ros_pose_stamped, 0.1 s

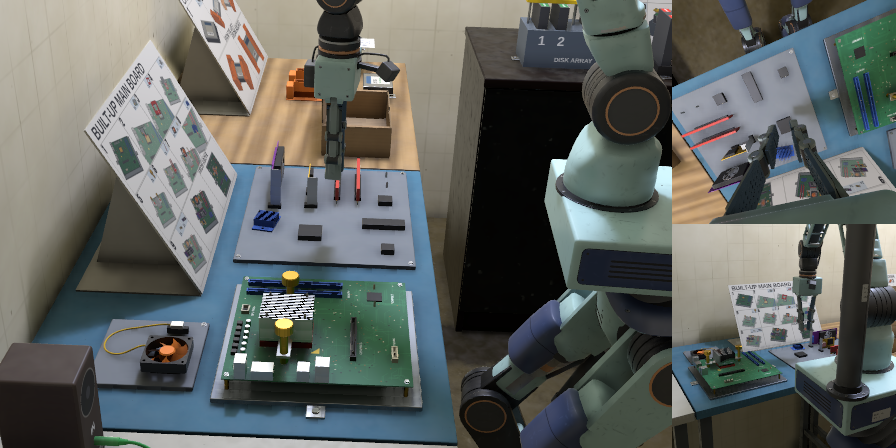R 446 -67 140, 0 1 -100, 5 100 1, 22. Base. Camera 344 1208 727, 7 -88 -48, -100 -9 3
pose: {position: {x: 0.4462, y: -0.0671, z: 0.1405}, orientation: {x: 0.024, y: 1.000, z: 0.005, w: 0.002}}
gripper: {position: 0.0224}
base: {forward: 0.0000, left: 0.0000, turn_left: 0.000}

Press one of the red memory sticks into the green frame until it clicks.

pose: {position: {x: 0.4415, y: -0.1000, z: 0.1375}, orientation: {x: 0.162, y: 0.987, z: 0.004, w: 0.003}}
